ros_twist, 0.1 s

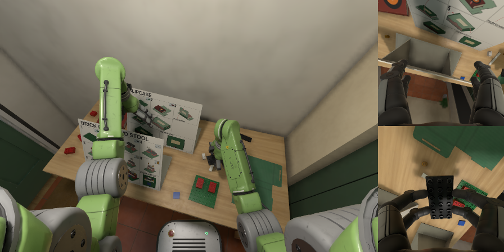R 423 -136 125, 0 0 -100, -98 -18 0, 41, tips 18 -30 131, 18 27 130, -18 28 131, -18 -28 130. L 518 234 303, 0 0 -100, -1 -100 0, 126, tips 18 74 147, 18 -74 147, -18 -74 147, -18 74 147. Base. Head 0 55. Camera 103 0 863, 57 0 -82, 0 -100 0

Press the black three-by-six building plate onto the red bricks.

right_twist: {linear: {x: 0.001, y: -0.009, z: -0.001}, angular: {x: 0.00, y: 0.00, z: 0.00}}
right_gripper: {position: 0.026}
right_thumb: {thumb_x: 0.000, thumb_y: 0.000, thumb_z: 0.000}
right_index: {index_x: 0.000, index_y: 0.000, index_z: 0.000}
right_middle: {middle_x: 0.000, middle_y: 0.000, middle_z: 0.000}
right_ring: {ring_x: 0.000, ring_y: 0.000, ring_z: 0.000}
left_twist: {linear: {x: 0.002, y: -0.008, z: 0.001}, angular: {x: 0.00, y: 0.00, z: 0.00}}
left_gripper: {position: 0.126}
left_thumb: {thumb_x: 0.000, thumb_y: 0.000, thumb_z: 0.000}
left_index: {index_x: 0.000, index_y: 0.000, index_z: 0.000}
left_middle: {middle_x: 0.000, middle_y: 0.000, middle_z: 0.000}
left_ring: {ring_x: 0.000, ring_y: 0.000, ring_z: 0.000}
cmd_vel: {linear: {x: -0.004, y: 0.052}, angular: {z: -0.11}}
head: {pan: 0.00, tilt: 0.00}
